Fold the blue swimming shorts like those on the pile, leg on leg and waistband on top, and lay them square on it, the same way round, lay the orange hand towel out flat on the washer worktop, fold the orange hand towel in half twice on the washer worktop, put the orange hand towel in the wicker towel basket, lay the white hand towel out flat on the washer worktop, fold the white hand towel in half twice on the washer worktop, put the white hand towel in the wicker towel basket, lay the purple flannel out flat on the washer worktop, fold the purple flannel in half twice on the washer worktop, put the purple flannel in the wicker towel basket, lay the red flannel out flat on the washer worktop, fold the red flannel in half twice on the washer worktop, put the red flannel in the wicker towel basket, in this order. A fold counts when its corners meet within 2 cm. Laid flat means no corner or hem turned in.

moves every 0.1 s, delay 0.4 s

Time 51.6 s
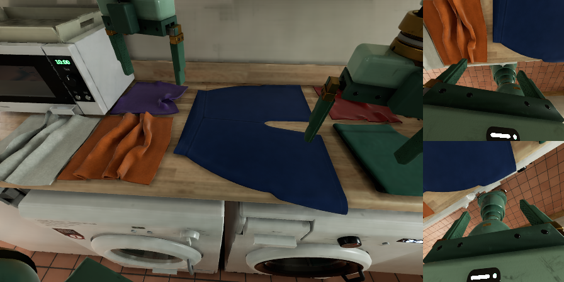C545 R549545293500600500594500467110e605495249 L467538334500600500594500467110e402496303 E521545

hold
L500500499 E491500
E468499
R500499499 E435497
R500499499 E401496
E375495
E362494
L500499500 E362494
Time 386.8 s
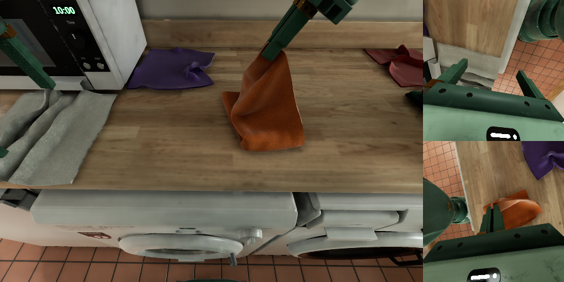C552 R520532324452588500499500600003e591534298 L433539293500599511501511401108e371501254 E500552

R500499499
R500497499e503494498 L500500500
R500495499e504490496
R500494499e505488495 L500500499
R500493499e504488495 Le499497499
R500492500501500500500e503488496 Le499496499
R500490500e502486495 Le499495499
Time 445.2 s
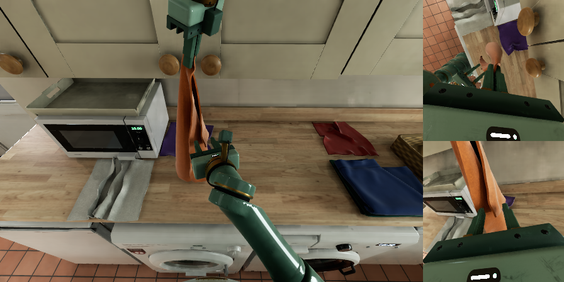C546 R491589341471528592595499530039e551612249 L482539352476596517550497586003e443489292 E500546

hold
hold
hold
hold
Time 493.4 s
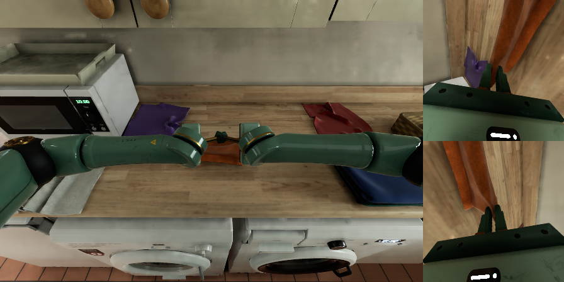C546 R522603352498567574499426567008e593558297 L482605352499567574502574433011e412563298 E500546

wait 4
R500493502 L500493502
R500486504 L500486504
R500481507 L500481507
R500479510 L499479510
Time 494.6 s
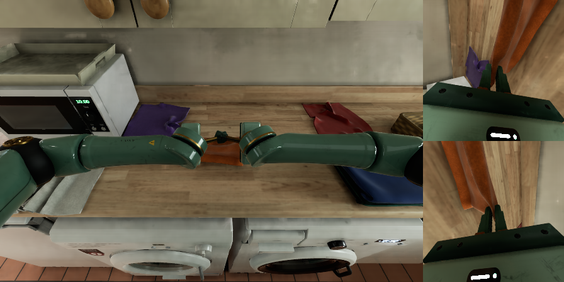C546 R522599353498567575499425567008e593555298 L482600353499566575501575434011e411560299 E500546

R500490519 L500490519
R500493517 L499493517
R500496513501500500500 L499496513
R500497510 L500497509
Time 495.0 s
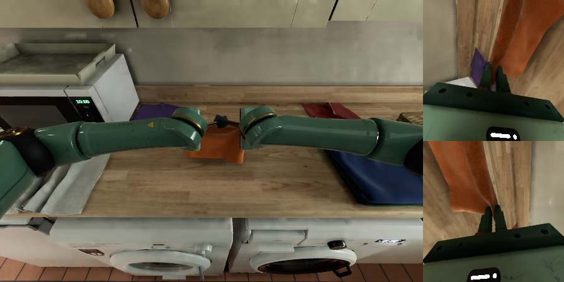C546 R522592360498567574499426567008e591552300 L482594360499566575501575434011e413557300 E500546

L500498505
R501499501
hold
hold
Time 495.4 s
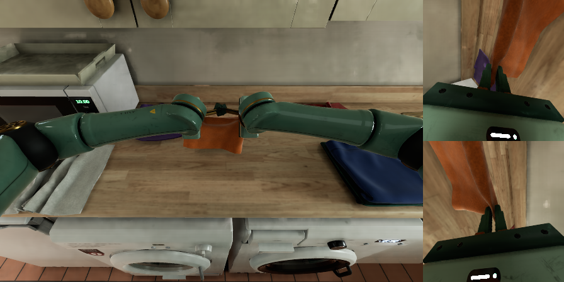C546 R522589367498566575498425566008e589551301 L481591366499566575501575434011e414555301 E500546

hold
hold
hold
hold
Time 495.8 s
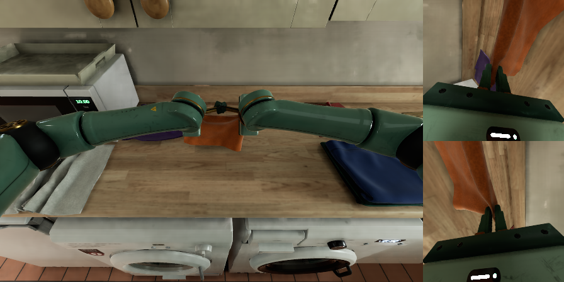C546 R522589368498566575499425566008e589551301 L481591367499566575501575434011e414555301 E500546

hold
hold
hold
hold
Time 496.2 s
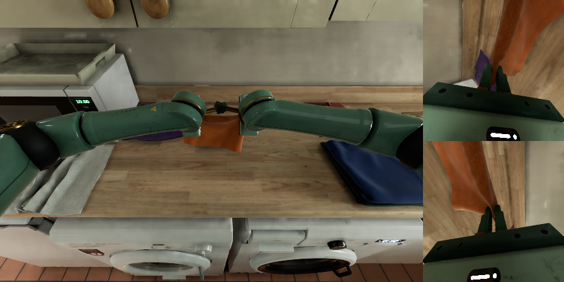C546 R522589368498566575499425566008e589551301 L481591367499566575501575434011e414555301 E500546

hold
hold
hold
hold
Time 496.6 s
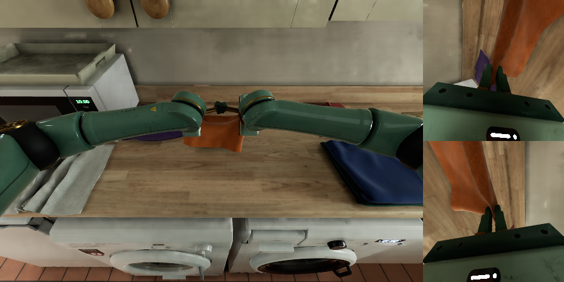C546 R522589368498566575499425566008e589551301 L481591367499566575501575434011e414555301 E500546

hold
hold
hold
hold
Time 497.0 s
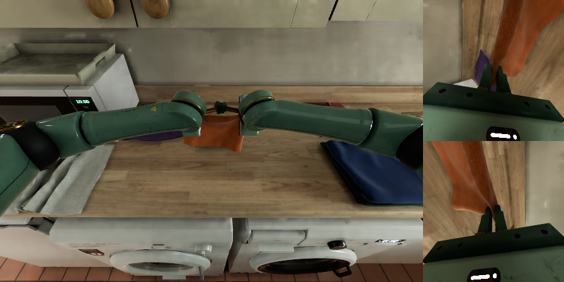C546 R522589368498566575499425566008e589551301 L481591367499566575501575434011e414555301 E500546

hold
hold
hold
hold
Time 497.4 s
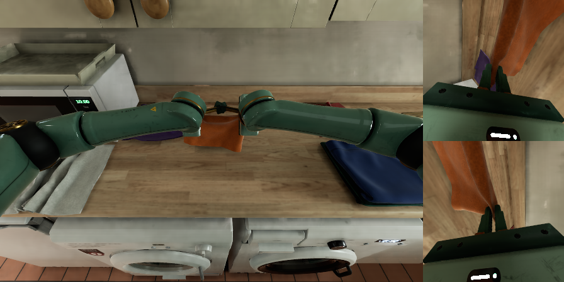C546 R522589368498566575499425566008e589551301 L481591367499566575501575434011e414555301 E500546

hold
hold
hold
hold
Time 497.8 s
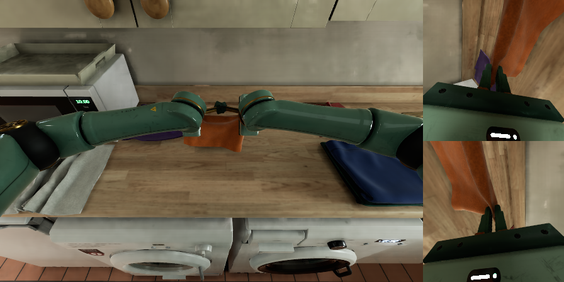C546 R522589368498566575499425566008e589551301 L481591367499566575501575434011e414555301 E500546

hold
hold
R500502498 L500503498
R500506496 L500508496
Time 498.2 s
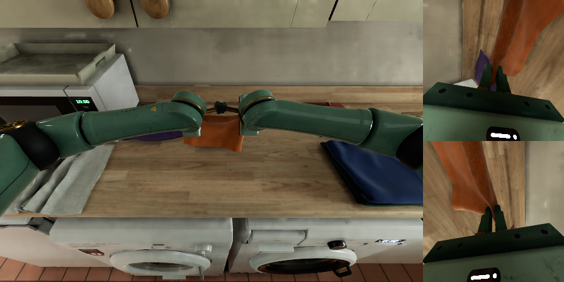C546 R522589368498566575499425566008e589551301 L481591367499566575501575434011e414555301 E500546

R500509493 L500512494
R500510492 L500514492
R500509491 L500513490e499505498
R499507490 L500512489
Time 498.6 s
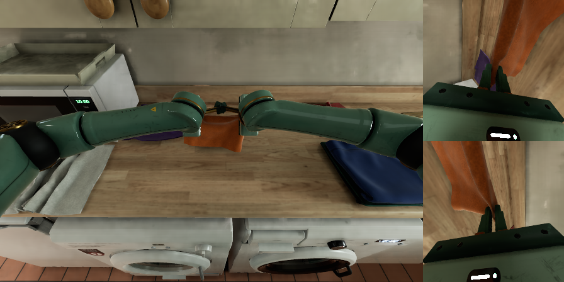C546 R522590368498566575499425566008e589551300 L482592367499566575501575434011e414556301 E500546

R499505488 L500511489
R500504487 L500510488
R500503486e504499498 L499509486
R499502485 L499508485500499501500
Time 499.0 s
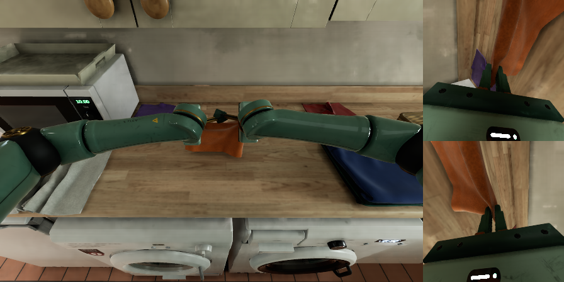C546 R522594365498566575499425566008e590553300 L482597364499566575501575434011e414558300 E500546

R499501484 L500508484
R499503484 L500507484
R500503484 L500507484
R500503484501500500500 L500507484501500500500
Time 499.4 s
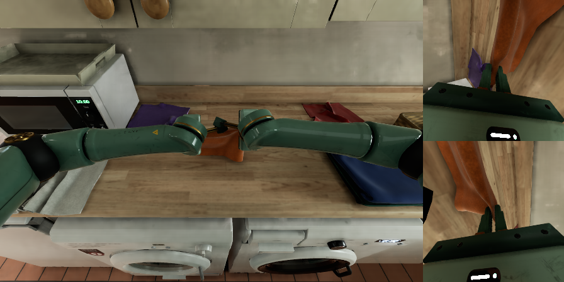C546 R522596359498566575499425566008e591555299 L482603358499566575501575434011e413562298 E500546

R500504485 L500507485
R500505485 L500507485501500500500
R500506484501500500500 L500506485501500500500
R500506484502500500500 L499506485
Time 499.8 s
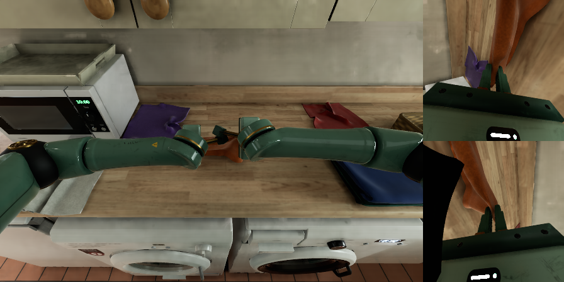C546 R521598352498566575499425566008e593556297 L482606351498566575501575434011e412565297 E500546

R501505486 L500505486501500500500
R501505488 L500504488e500504498
R500504491501501499500 L500503491501500501500e501502499
R500502494 L499502494e501502499
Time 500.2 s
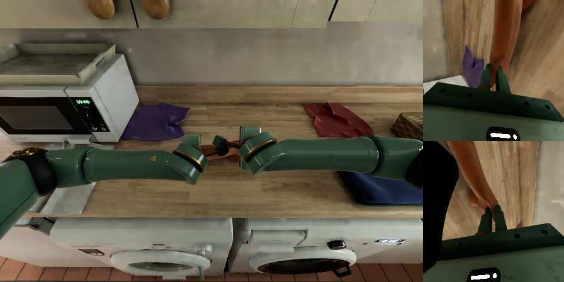C546 R521600345498565576499424565008e593560296 L482609345499565576501576435011e411569295 E500546

R500501497
hold
L500499500
hold
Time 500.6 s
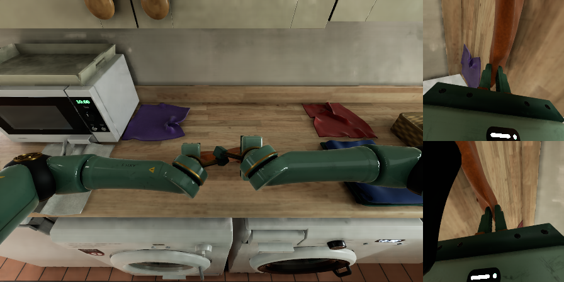C546 R521602341499564577499423564008e593562295 L482610340498564577501577436011e411570294 E500546

hold
R501502496 L500500497
R501505492 L500500495501499500500
R501508489501500500500 L500500493
R501510488 L500500492501500500500
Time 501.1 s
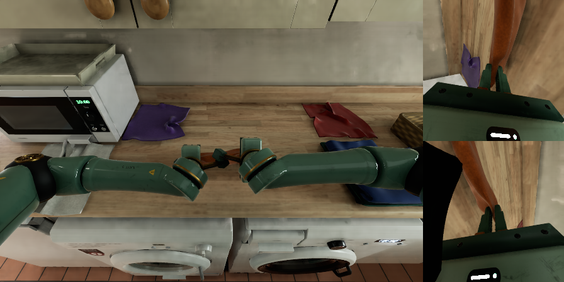C546 R522603341499564577499423564008e593562295 L482611340498564577501577436011e411570294 E500546

R501511487501500500500 L500500491
R501511487 L500500491501500500500
R501512488502500500500 L500501491
R500512488 L500501491501500500500
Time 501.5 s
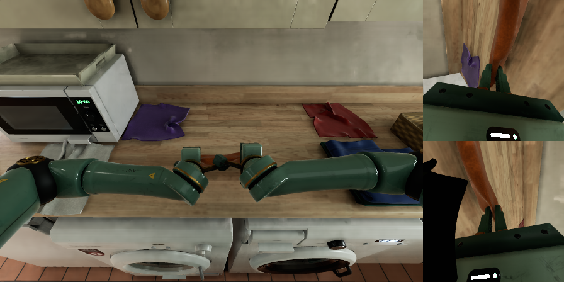C546 R522606337499564577499423564008e594565294 L482611337498563577501577437011e411572293 E500546

R500512488e499507497 L500502490
R499512488501500500500 L499503490501500500500
R499513489 L500503490
R499513489501500500500 L500504491502499500500
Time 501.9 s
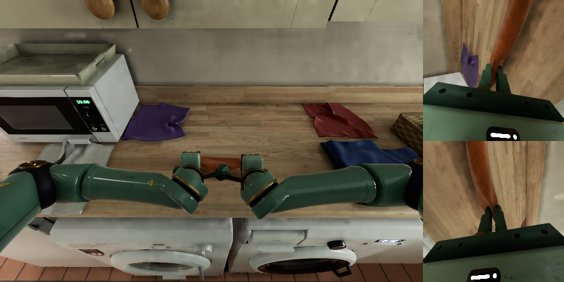C546 R522611332499562578499422562008e594569291 L482611334498562578501578438011e411574292 E500546

R499511491 L500505492
R499510492 L500504493
R500507494 L500503494
R500505496501500500500 L499502495
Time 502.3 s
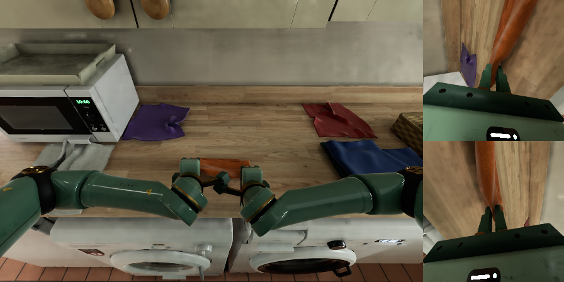C546 R522617327498561579499421561008e593573290 L482613330498561579501579439011e411577290 E500546

R500503497
hold
hold
hold
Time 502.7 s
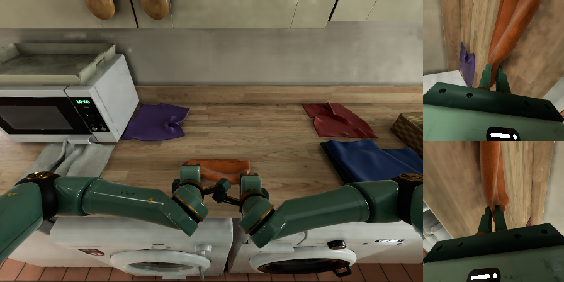C546 R522620325498561579499421561008e593575288 L482615327498561579502579439011e412579289 E500546

R501501498 L500502497
R501503495 L500506495e500501500
R501505493 L500509492
R501506492 L500511491
R501505492 L500512491
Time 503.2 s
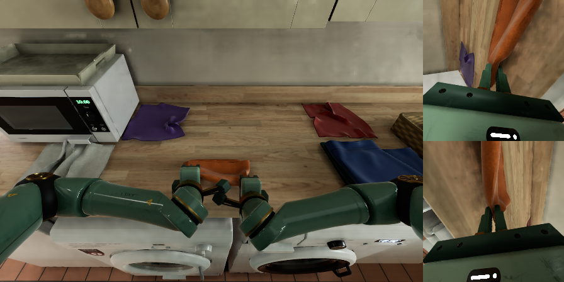C546 R522621324498561579499421561008e593576288 L482615326498561579502579439011e412579289 E500546

R501504494 L500512491
R501505495 L500512491
R501505496 L500513491
R501504497 L499512492
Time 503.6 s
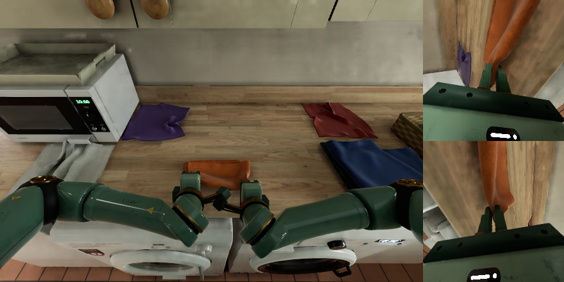C546 R522623321498561579499421561008e593578286 L483620323498561579502579439011e412581288 E500546

R500502498 L499509494
R500501499 L500507496
R500501499 L500505497
L500502498
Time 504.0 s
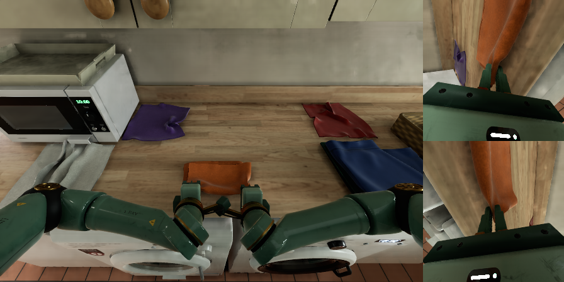C546 R523625319498561579499421561008e593579285 L483625320498561579502579439011e412584285 E500546

hold
hold
R500495503497499500500e501492506 L500495503498500500500
R500490507495500500500e502486509 L500490507495500500500e498489509
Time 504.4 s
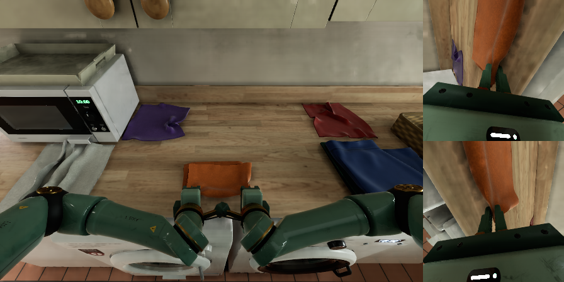C546 R523626319498561579499421561008e593580285 L483627318498561579502579439011e413585284 E500546

R500485511492500500500 L500486511492500500500
R500482513491500500500 L500482512491500500500
R501481513490500500500 L500481512490500500500
R501481512489501500500 L500480511490500500500
R500480510488501500500 L499480510488500500500
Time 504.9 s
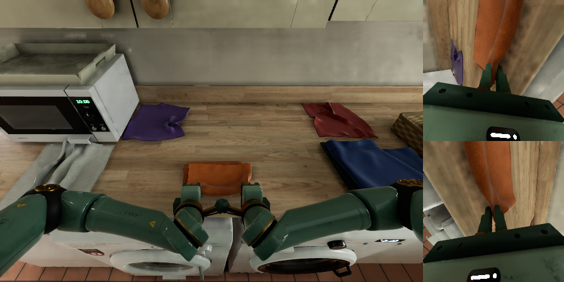C546 R522624320498564577499423564008e593577287 L483625320498564577502577437011e412583286 E500546

R499480509487500500500 L499481509487500500500
R500480509486500500500 L500481509486500500500
R500480509486500500500 L500480509486500500500
R500480508486500500500 L500480508486500500500
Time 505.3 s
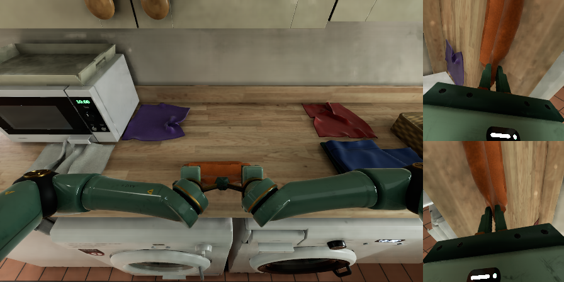C546 R523615326499576565499435576008e594567293 L482617325498575566502566425011e411575291 E500546

R500480506485500500500 L500480506486500500500
R500481504485500500500 L500480503485500500500
R500481502485500500500 L500481501485500499500
R500481500485500500500 L500482500485500499500
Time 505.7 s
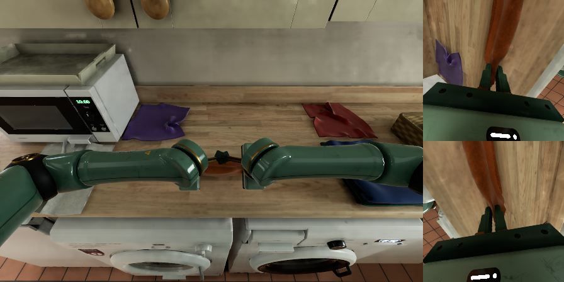C546 R522607330499587549498451587008e594557296 L482608330498587549502549413011e412567296 E500546

R500482498485500500500 L500482498485500500500
R500483497486500499500 L500483497486500500500
R500486497486500499500 L500487497486500500500
R499496499488500500500 L500495499488500500500
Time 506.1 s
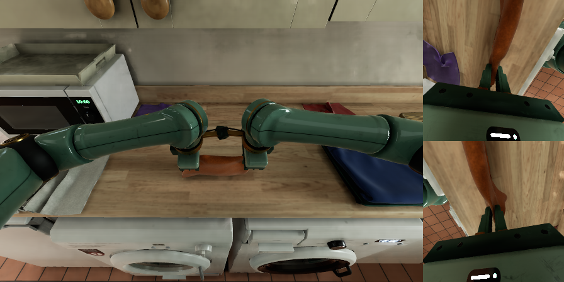C546 R522599332499596529498471596008e592549300 L482600331499596529502529404011e413558300 E500546

R500507502491500500500 L500504502491500500500
R500518505494501500500 L500514505494500500500
R500524507496500500500 L500519507496500500500
R500523506498500500500 L500519507
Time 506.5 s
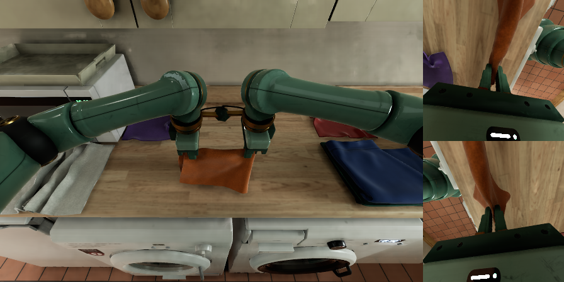C546 R522593331500599511497489599008e590543302 L482595330500599511502511401011e415552302 E500546

R500518505 L500515506
R500513503 L500511503
R499509501 L500507501
R499504501 L500504500
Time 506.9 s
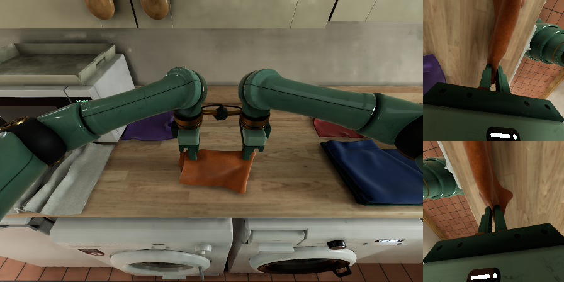C546 R522601334500600500498500600008e586549302 L482600333500600500502500400011e418556302 E500546

R500501500
L500499500
hold
hold
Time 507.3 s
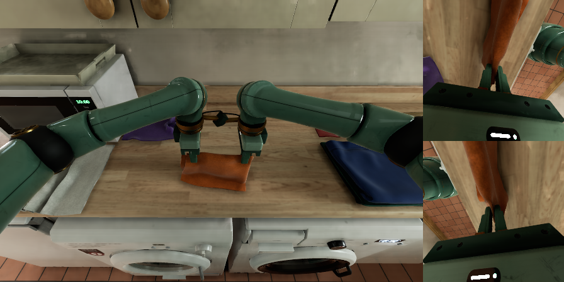C546 R522606335500600500498500600008e585551302 L482605334500600500502500400011e418558301 E500546

hold
R500502497 L500502497
R500505494 L500506494
R500508492 L500509492
R500510491 L500511491
R500512492 L499513492
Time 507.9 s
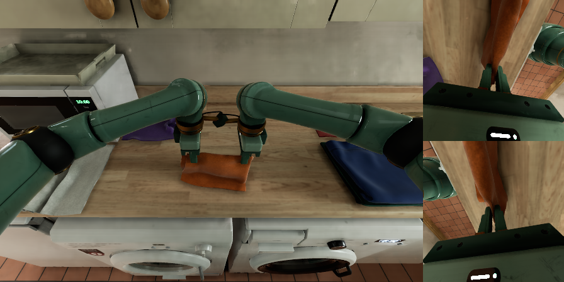C546 R522606335500600500498500600008e586552302 L482605334500600500502500400011e418559301 E500546

R500512494 L499514495
R500512496 L500514496
R500512497 L500514497
R500511497 L500513497
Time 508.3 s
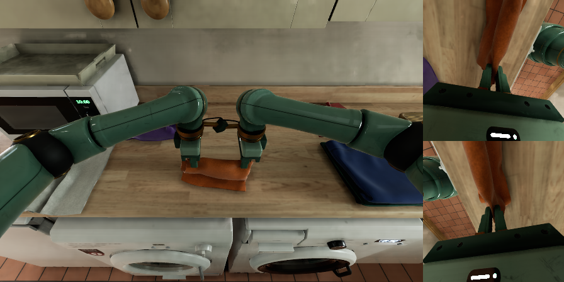C546 R522610332500600500498500600008e587554301 L482610331500600500502500400011e417562300 E500546

R500510498 L500511498
R500508499 L500508499
R500505499 L500506499
L500503500
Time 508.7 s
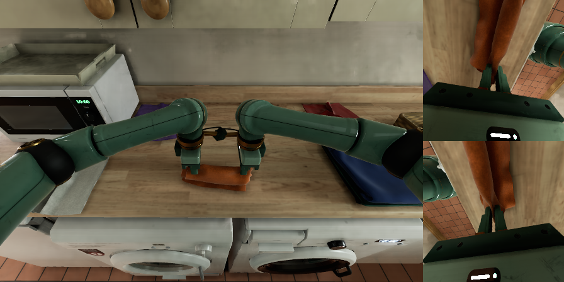C546 R522615330500600500498500600008e587558300 L482616330500600500502500400011e417566298 E500546

L500501500
hold
hold
R500492500 L500492499e500499501
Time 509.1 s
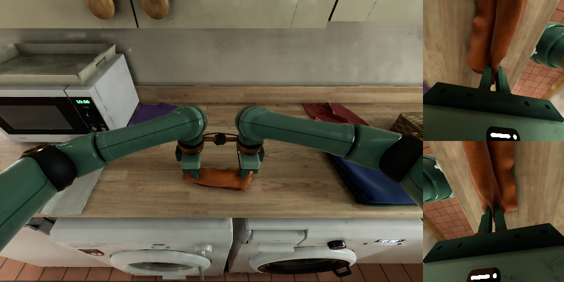C546 R522618330500600500498500600008e586559299 L482619329500600500502500400011e418568298 E500546

R500484499 L500484499
R500477497 L500478498
R501473496 L500475496
R500472495 L500474494
R500473494 L500474492
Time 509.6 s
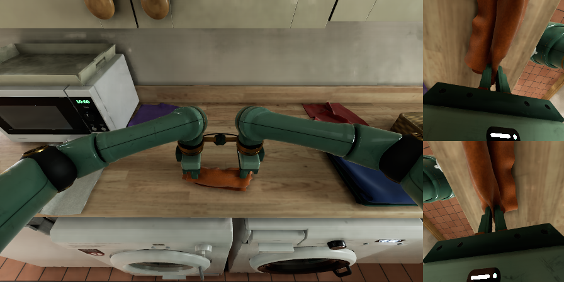C546 R522616330500600500498500600008e587557300 L482617329500600500502500400011e417566298 E500546

R500472490 L500473489
R500472486 L500472486
R500475482 L500475482
R500479478 L500479478
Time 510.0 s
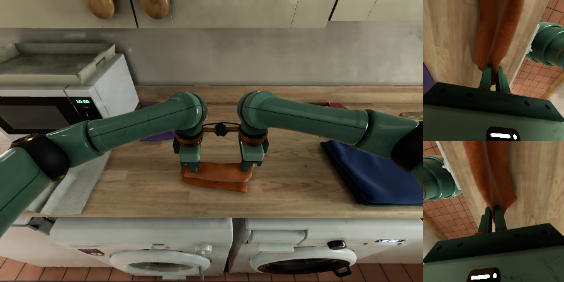C546 R522605328500600500498500600008e589549301 L482607327500600500502500400011e416559301 E500546

R500487475 L500487475e496491500
R500495472 L500496473
R500501469e506501497 L500502470
R500504469 L500504470
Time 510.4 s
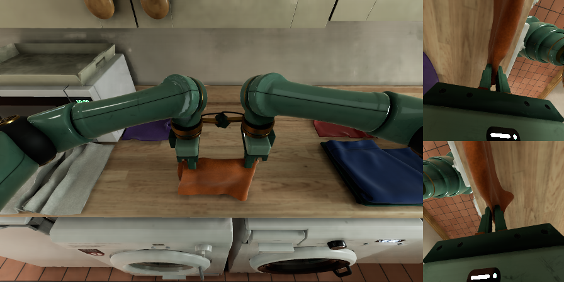C546 R522594322500600501498499600008e591541301 L482596321500600501502501400011e413550302 E500546

R500509478 L500508476
R500514488 L501513484
R500521496 L500521491
R500527501 L500527497
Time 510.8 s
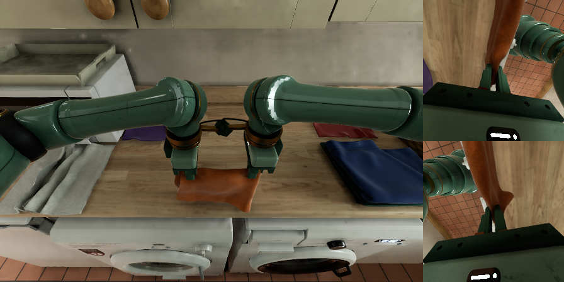C546 R523593310500600501498499600008e594541300 L483595309500600501502501400011e411549301 E500546

R500527507 L500527504
R500524512 L500524511e501523493
R500522517 L500521516e502522493
R500521520499500500500 L500520518499500500500
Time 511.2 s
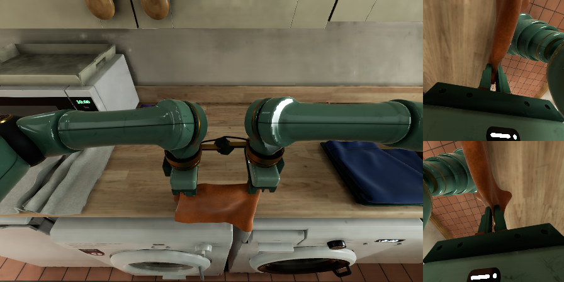C546 R523600305500600500498500600008e594547299 L483602303500600500502500400011e411555300 E500546

R500520520497500500500 L500520518497500500500
R500519519495500500500 L499520517496500500500
R500516516495500500500 L499517516496500500500
R500513514496500500500 L500513513496500499500
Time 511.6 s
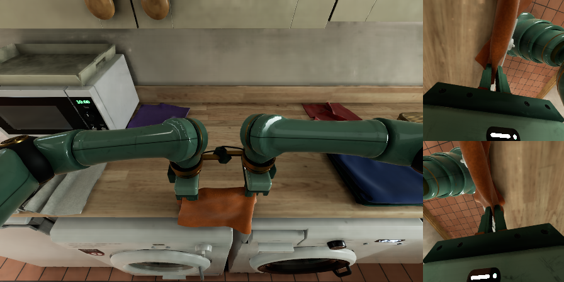C546 R522611311500600499498501600008e592554299 L483612308500600499502499400011e412564297 E500546

R500510510497500500500 L501509510497500499500
R500507507498500501500 L500506507498500500500
L500503504
R500500501500500500500
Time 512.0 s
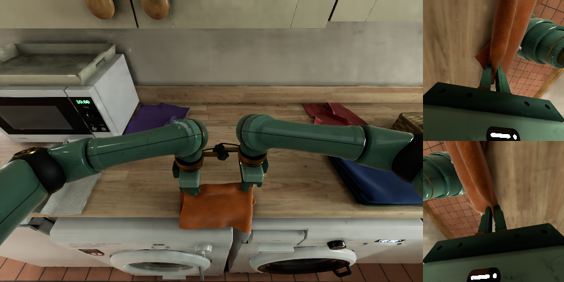C546 R522618319501600492498508600008e588558299 L482620316500600493502493400011e415569296 E500546

hold
hold
hold
hold
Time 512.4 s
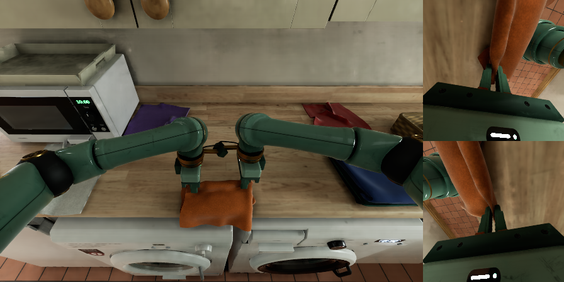C546 R522621322500599489498511599008e587560299 L483623318500599490502490401011e416570296 E500546

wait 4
R500500500
R500501502 L500501501
R500502505 L500503503
R500504507 L500504505
R499505508 L500505506
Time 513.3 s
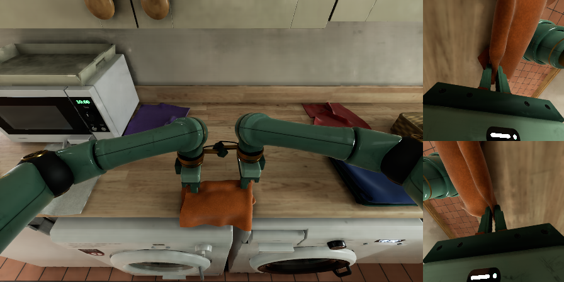C546 R522621322500599490498510599008e587560299 L483623318500600490502490401011e416570296 E500546

R499505509 L500505506
R500505510 L500505505
R500504509 L500505504
R500503507501500500500 L500504504
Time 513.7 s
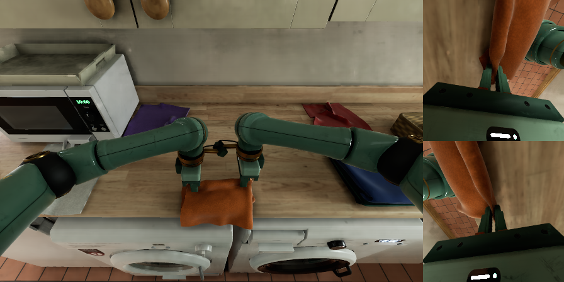C546 R522623325500599489498511599008e586560299 L483624320500599490502490401011e417570296 E500546

R500503505 L500503504
R500502503500500500505 L500502503500500500507
R500501502
R500500501500500500504 L500500500500500500510
